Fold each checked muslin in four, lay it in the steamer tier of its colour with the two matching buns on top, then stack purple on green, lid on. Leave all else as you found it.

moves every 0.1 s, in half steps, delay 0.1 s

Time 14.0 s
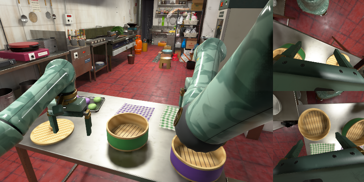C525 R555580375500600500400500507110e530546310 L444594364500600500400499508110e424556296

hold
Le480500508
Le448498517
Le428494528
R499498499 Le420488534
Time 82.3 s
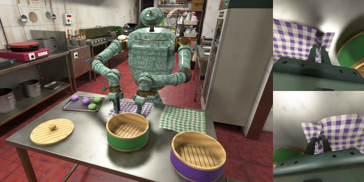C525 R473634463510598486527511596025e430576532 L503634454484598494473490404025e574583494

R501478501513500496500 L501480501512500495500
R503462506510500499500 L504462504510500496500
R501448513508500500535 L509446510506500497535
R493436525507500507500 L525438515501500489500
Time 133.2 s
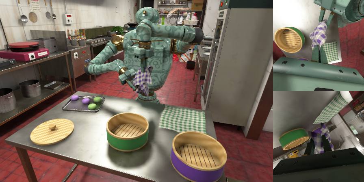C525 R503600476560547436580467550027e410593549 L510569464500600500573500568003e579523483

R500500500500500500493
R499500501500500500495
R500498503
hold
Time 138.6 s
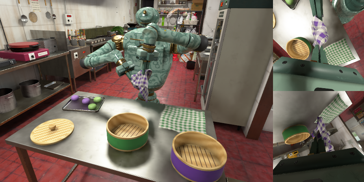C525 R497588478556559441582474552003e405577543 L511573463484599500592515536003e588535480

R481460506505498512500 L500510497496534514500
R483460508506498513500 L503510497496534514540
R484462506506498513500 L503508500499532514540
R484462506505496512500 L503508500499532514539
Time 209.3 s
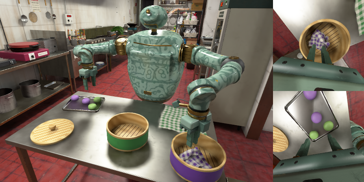C525 R427605486500600501544499590060e396558551 L555608370501600499584500554020e606548421

hold
hold
L500500500500498500540
L500504497500490500540
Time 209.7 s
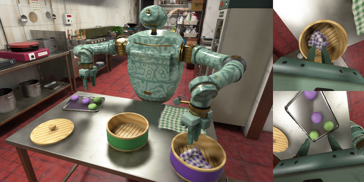C525 R427605486500600501544499590060e396558551 L555608370501600500584500555020e606548421

L500512494500480500536
L500516492500470500500
L502518490500466500500
L502518490499466501500
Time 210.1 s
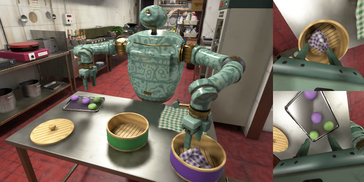C525 R427605486500600501544499590060e396558551 L555610369501600500576499566060e605549421

L502518490499466501500
L500518492500464500500
L500518492500466500500
L500522494500478500500
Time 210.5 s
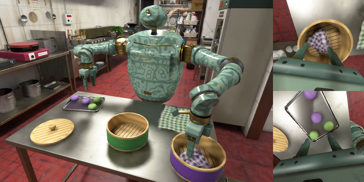C525 R427605486500600501544499590060e396558551 L555615366500600500553500585067e603551420

L501526499500490500500
L503528506
L504528510
L505528512
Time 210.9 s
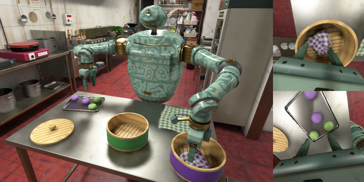C525 R427605486500600501544499590060e396558551 L555621367500600501546500589067e603553420

L506528513
L505528512
L502526509
L501526507
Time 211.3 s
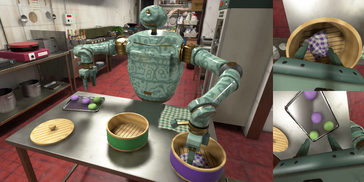C525 R427605486500600501544499590060e396558551 L556627369500600500546500589067e604556421

L501524507
L501516504
L503508503
L501504501
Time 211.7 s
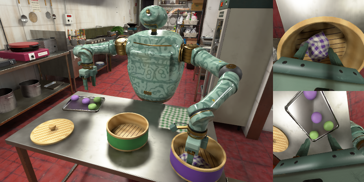C525 R427605486500600501544499590060e396558551 L556632370500600500546500589067e604558421

hold
L500502500
L500502500500500500506
L503502503
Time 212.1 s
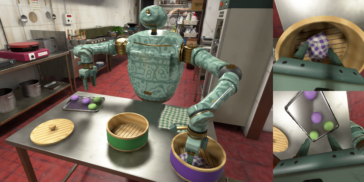C525 R427605486500600501544499590060e396558551 L557632370500600501547499589067e604558421

L505500506499500501508
L508500509
L507496510500500500506
L505498509
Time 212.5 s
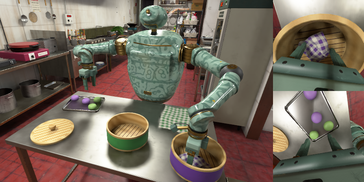C525 R427605486500600501544499590060e396558551 L558633371500600500546500589086e607558421

L507502507500500500507
L508504509
L508504509
L505504506
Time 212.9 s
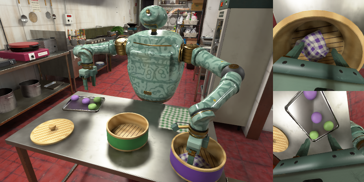C525 R427605486500600501544499590060e396558551 L559633373500600500547500589093e609558422

L501504501
hold
hold
hold
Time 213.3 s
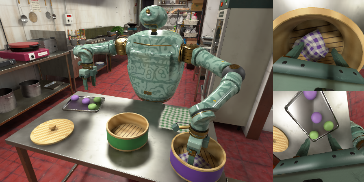C525 R427605486500600501544499590060e396558551 L559634373500600500547500588093e609558422

L500480500
L500460500
L500444500
L500440500500502500500
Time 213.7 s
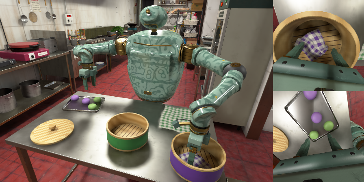C525 R427605486500600501544499590060e396558551 L559626373500600500547500588093e610555422

L501452499500514500500
L501464499500528500500
L502470496500534500500
L502474496500536500500
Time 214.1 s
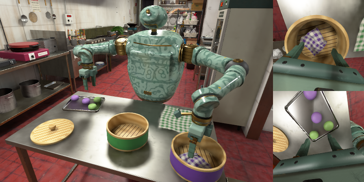C525 R427605486500600501544499590060e396558551 L560617372500600500561500579093e611552423

L503474497500536500500
L504474496500536500500
L502474496500536500500
L502474496500534500500
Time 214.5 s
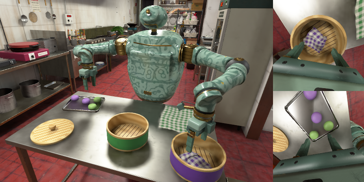C525 R427605486500600501544499590060e396558551 L560612372500600500580500560093e611551423

L502476496500532500500
L503480497500528500500
L501486499500516500500
hold
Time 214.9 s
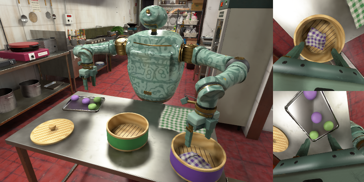C525 R427605486500600501544499590060e396558551 L560608371500600500590500543093e611550423

hold
hold
L499508501501500499460
L494520505501502499460
L491534508500502500473
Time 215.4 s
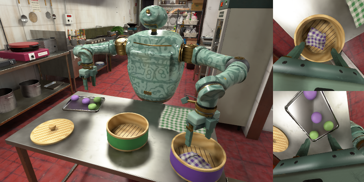C525 R427605486500600501544499590060e396558551 L560609371500600500590500543060e610551422

L490544509500502500500
L490548509500502500500
L490550507500502500500
L494544505
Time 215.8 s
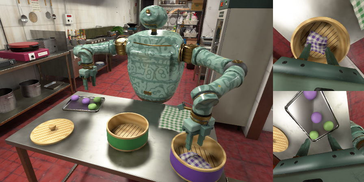C525 R427605486500600501544499590060e396558551 L558619373500600501591499541048e609555422

L497538506
L497532503
L499530501
L501530501
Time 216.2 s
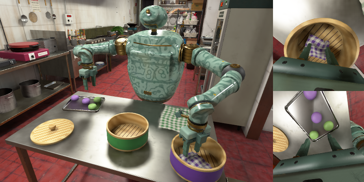C525 R427605486500600501544499590060e396558551 L557627373501600501591499541048e608559422

L503528500
L501522501
L500512500
L500504500
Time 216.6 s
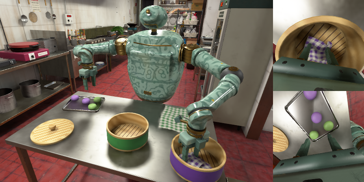C525 R427605486500600501544499590060e396558551 L557633373501600501591499541048e607561422

hold
L501504501
hold
L501504501
hold
L501506501500500500507
L504506504
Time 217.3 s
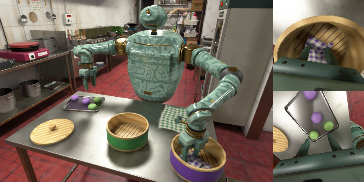C525 R427605486500600501544499590060e396558551 L557633373501600500591499541048e607561422

L507504505500500500512
L507502505
L507502505500500500508
L507502505
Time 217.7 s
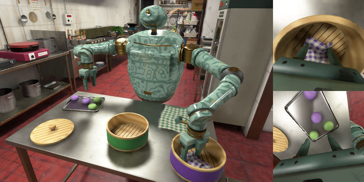C525 R427605486500600501544499590060e396558551 L558634374501600500591499541069e609561423

L507502505500500500507
L508502503
L506498503
L504492502
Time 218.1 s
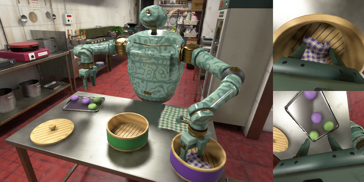C525 R427605486500600501544499590060e396558551 L559634374500600500591500541077e610561423

L503490500
hold
hold
hold
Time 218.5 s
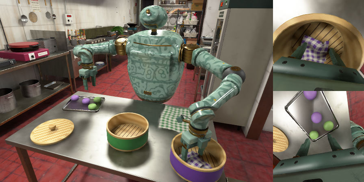C525 R427605486500600501544499590060e396558551 L560632374501600500591499541077e610561423

L500480500
L500460503
L500450503
L500446500500502500500
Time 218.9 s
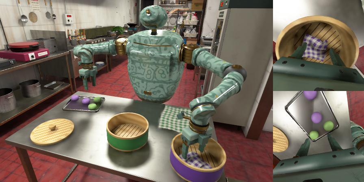C525 R427605486500600501544499590060e396558551 L560626375501600500591499541077e611558423

L499436499501504501500
L496430498501508501500
L494434500500508500500
L494446500500508500500
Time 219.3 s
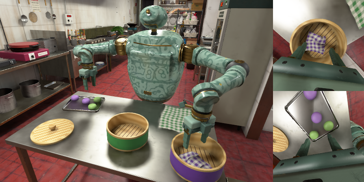C525 R427605486500600501544499590060e396558551 L559612374500600500593500536077e612552423

L497468500
hold
hold
hold
L497518500500498500468
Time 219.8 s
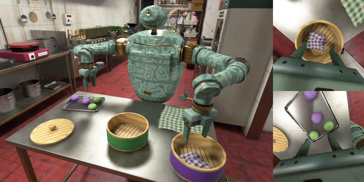C525 R427605486500600501544499590060e396558551 L558608374500600500594500534077e612550423

L493540501
L490554501500498500500
L490556501500496500500
L493552501499496501500
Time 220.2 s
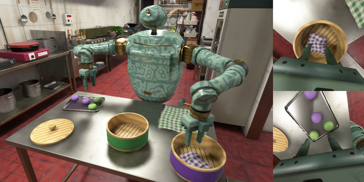C525 R427605486500600501544499590060e396558551 L557617374500600500593500536045e610555422

L496548501
L497538500
L499532501
L499528501
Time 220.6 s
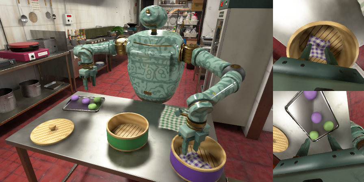C525 R427605486500600501544499590060e396558551 L556627374499600500593500537045e608559422

L499528501500498500500
L501528501
L501524501
L501514501
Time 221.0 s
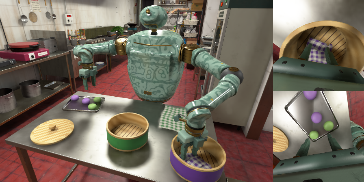C525 R427605486500600501544499590060e396558551 L556633374500600500592500538045e607562422

L501508501500500500506
L504504502
L508504503500500500507
L510504505
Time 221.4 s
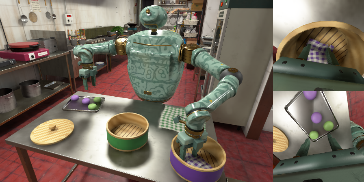C525 R427605486500600501544499590060e396558551 L556633374500600500593500538056e608562422

L510504505500500500507
L510504505
L510504505500500500507
L511504506
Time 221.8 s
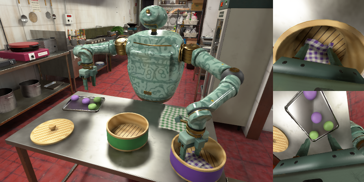C525 R427605486500600501544499590060e396558551 L557633375500600500593500538070e610562423

L508504506
hold
L504502502
L504488502
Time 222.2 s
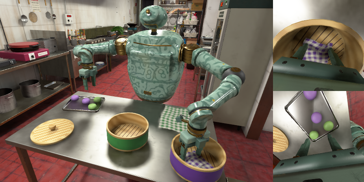C525 R427605486500600501544499590060e396558551 L558634375500600500593500538070e611562424

L501474501
L500462500
L500454500
L500452500
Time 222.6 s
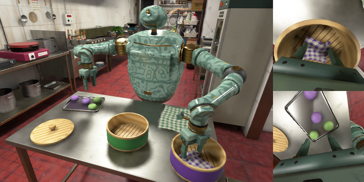C525 R427605486500600501544499590060e396558551 L559628376500600500593500538070e612559424

L500450500
L499442496500504500500
L499432493500506500500
L499440493
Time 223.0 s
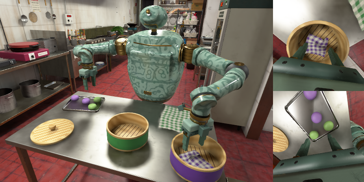C525 R427605486500600501544499590060e396558551 L559616375500600500593501536070e613554423

L497456494500502500500
L499478499
hold
hold
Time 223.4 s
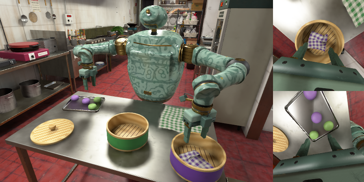C525 R427605486500600501544499590060e396558551 L558608374500600499594501535070e612551423

hold
hold
R515502484500502500500 L494500503500514500490
R533504465 L490500507501526501500e496496498
R551506446500504500500 L487502506501532501500
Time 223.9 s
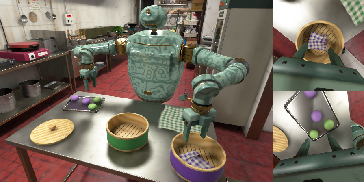C525 R430605482500600501544499590060e396559545 L557608375499600500597501526060e612551423

R564508431500506500500 L485502508500534500500
R570508423500508500500 L484502509500536500500
R573508423500508500500 L484502509500536500500
R573508423497506500500 L484502509500536500500
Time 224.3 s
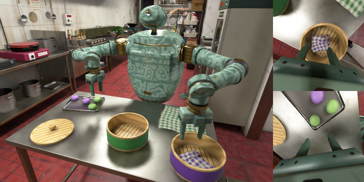C525 R443607468500600501548499587060e399562528 L554608376499600500600501502060e610552422

R573508423497506500500 L485502511500536500500
R575508422499508499500 L485502511500538500500
R572508421499508499500e558510412 L485502508500536500500
R573508420497506500500e565512417 L484500509500536500500
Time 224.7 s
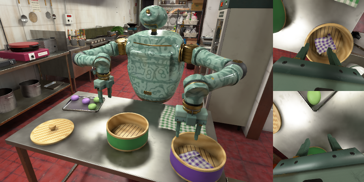C525 R461609449500600501554499584060e412563502 L550609378500600500596500471060e608553422

R572508421497506500500e570510423 L484500509500536500500
R572508421499506499500e576506429 L484500509501536501500
R570508423499506499500e581506435 L485502511501536501500
R572508421497508500500e586506441 L485502511500536500500
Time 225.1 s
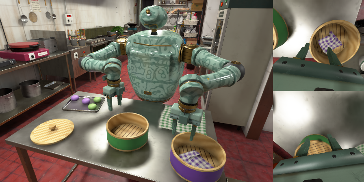C525 R477611432500600501557499582060e429564485 L547610380500600501584501446060e606555421

R569508427497508500500 L484502509499536501500
R558508439 L484502509499536501500
R540504455497504500500 L484502509500536500500
R520502477 L484500509500536500500
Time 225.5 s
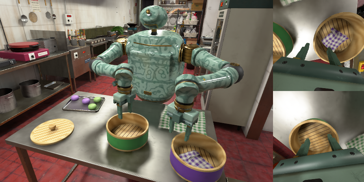C525 R490613419499600501561500579060e446564476 L543610381500600500566500425060e604556421

R505500493 L484500509500536500500
L482500510500536500500
L484502509500536500500
L487502509500536500500
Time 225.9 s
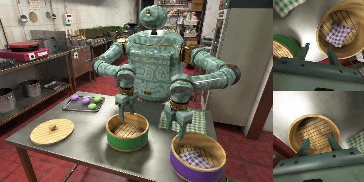C525 R490613418499600500561500579060e447564476 L540611383500600500543500410060e602558420

L485500511500536500500
L484500509500536500500
L484502509501536501500
L484502509501536501500
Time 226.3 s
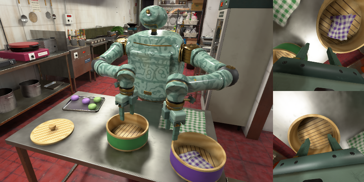C525 R490613418500600500561500579060e447564476 L536611385500600501517501401060e600559420

L485502511500536500500
L484500509499536501500
L484500509499536501500
L484502509500536500500
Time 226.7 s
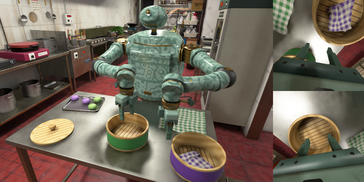C525 R490613418500600500561500579060e447564476 L533612387500600500489500401060e598561419

L484502509500536500500
L484502509500536500500
L485500511500536500500
L485500511500536500500
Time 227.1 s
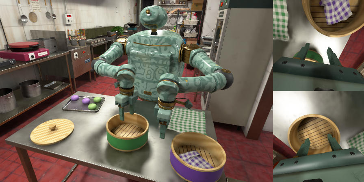C525 R490613418500600500561500579060e447564476 L529612389500600501462501407060e595563419

L484502509500536500500
L485502508500534500500
L488502508499528501500
L494500505500516503500
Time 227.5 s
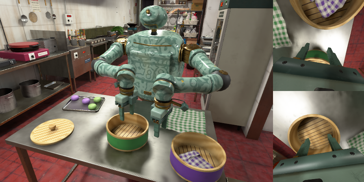C525 R490613418500600500561500579060e447564476 L526613390500600500440500420060e592564419

hold
L500498500500500500500
hold
B499500501
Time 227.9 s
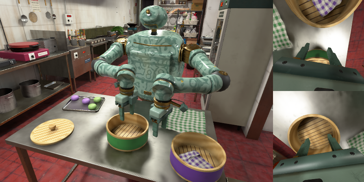C525 R490613418500600500561500579060e447564476 L526613390500600500439500421060e592565419

B492500509
B479500523
B464499540
B452497554
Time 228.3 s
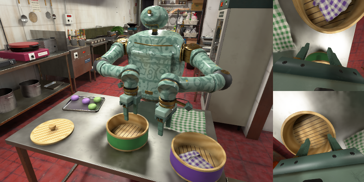C525 R501614422500600500556500583060e455564478 L539613397500600501444501417060e604565430

B445495563
B442495564
B444497561
L499500501 B449498556
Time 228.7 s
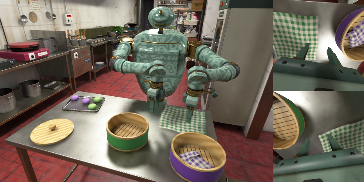C525 R533613441500600500539500592060e476564486 L575613424500600500461500408060e632565469

B461499543
B473499529
B488500514
hold
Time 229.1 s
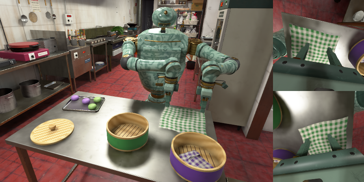C525 R547613453499600500530501595060e486564492 L590613440499600500470500405060e642565488

hold
hold
hold
hold
